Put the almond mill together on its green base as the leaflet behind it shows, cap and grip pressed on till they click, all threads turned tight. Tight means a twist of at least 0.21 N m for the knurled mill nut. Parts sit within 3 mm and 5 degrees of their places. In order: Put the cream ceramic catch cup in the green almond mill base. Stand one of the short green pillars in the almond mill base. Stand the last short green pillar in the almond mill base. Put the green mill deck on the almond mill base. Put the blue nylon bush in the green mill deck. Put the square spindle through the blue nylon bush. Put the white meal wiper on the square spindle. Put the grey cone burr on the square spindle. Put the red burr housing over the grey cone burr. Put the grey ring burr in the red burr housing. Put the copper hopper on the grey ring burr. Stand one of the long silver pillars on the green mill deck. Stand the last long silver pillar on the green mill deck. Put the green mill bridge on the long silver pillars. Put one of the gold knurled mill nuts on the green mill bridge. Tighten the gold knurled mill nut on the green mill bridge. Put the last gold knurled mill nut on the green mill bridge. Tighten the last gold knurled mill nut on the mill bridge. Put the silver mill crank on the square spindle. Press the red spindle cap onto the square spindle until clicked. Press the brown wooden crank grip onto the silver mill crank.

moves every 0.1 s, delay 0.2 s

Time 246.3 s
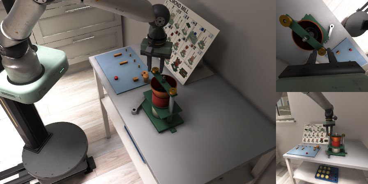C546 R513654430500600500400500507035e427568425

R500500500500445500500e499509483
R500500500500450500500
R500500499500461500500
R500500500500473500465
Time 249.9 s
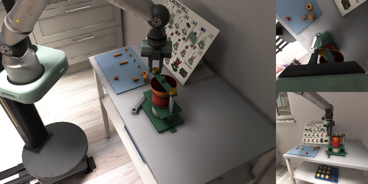C546 R513654430500600500598500482027e430564448

R500500500500507500500
hold
hold
R500500500500500500510
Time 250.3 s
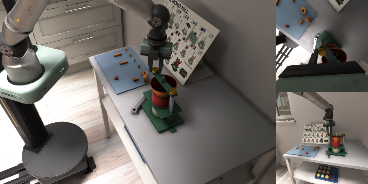C546 R513654430500600500596500471027e430564449

hold
hold
hold
hold
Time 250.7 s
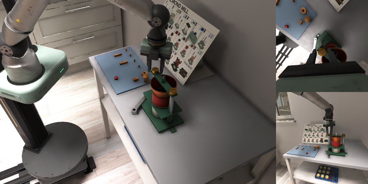C546 R513654430500600500596500471037e430564449

hold
R500495500
R499489500499499500500
R498484499499493501500
R497483498498487501500
R495488496497479500500
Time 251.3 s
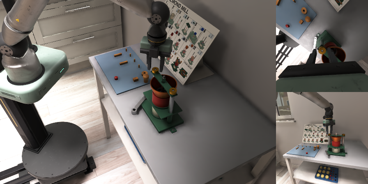C546 R512649430500600499597500475037e429563449

R493494495496471500500
R493499494495468500500
R493500495495467500500
R493500496496467499500
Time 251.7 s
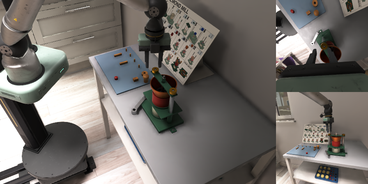C546 R510646428501600493599500515037e424560448

R494500495496467498500
R493499496496467497500
R494499496496467497500
R494500496496467497500
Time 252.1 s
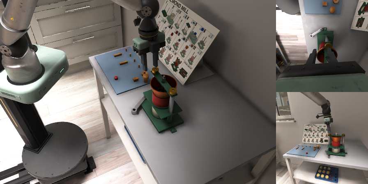C546 R507646426509599489578500562037e418556446

R494500496497467496500e483492488
R494499497498467496500
R494500497499467496492
R494500498499467495500
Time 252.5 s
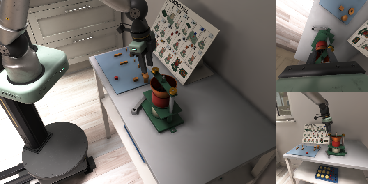C546 R504646424520598492538500593037e411552442

R493500497500467495500
R493504498500466495500
R493512499501466495500
R492525499502467496500
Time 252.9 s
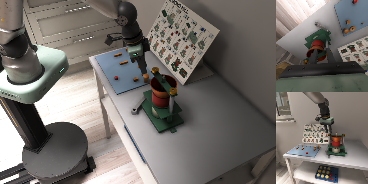C546 R501647423529596504487500599029e405551436

R492537499502467496500
R492546499503467496500
R492549499503467496500
R492550499503472496500
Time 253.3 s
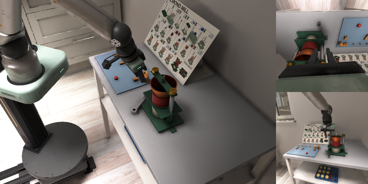C546 R498662423528593522440500580029e407557421

R493549500502478497500
R496542500501487499500
R498533499501494500500
R499521500
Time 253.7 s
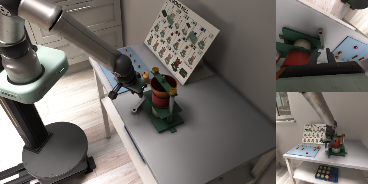C546 R495683423522592533417500556029e413570405

R500510499
R500503500
R500501500
hold
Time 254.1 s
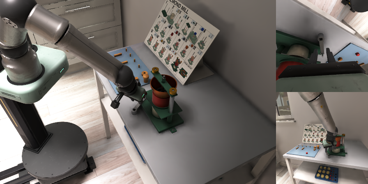C546 R495689423522591534416500554029e416574402

hold
hold
R500504500
R500509500
R500514500
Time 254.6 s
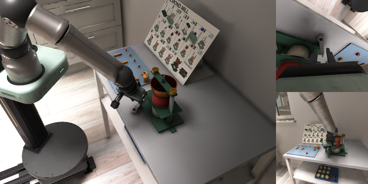C546 R495690423522591534416500554029e416574402

R500516500
R501513500
R500508500
hold
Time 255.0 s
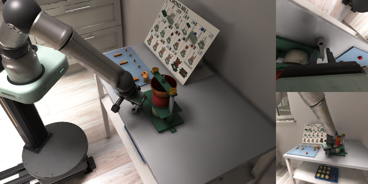C546 R495696423522591534416500554029e418578400

R500501500
R500500500499500500471
hold
hold
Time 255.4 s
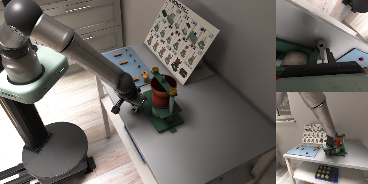C546 R495697423522592534416500554021e419578400

hold
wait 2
R499497501
R498492502
R495482504
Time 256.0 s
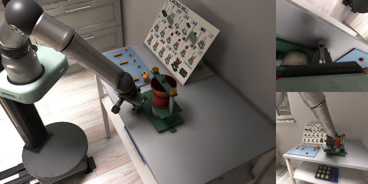C546 R495696423522592534416500554015e419578401

R492470505
R492457505
R494449504501500500500
R497445502
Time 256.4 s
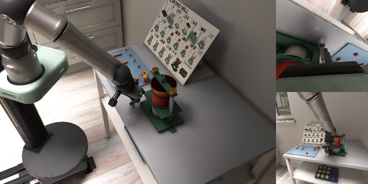C546 R492683425522592533416501554015e412569405

R499443500
R500443500500501500500
R502447500500503500500
R506457498500509500500
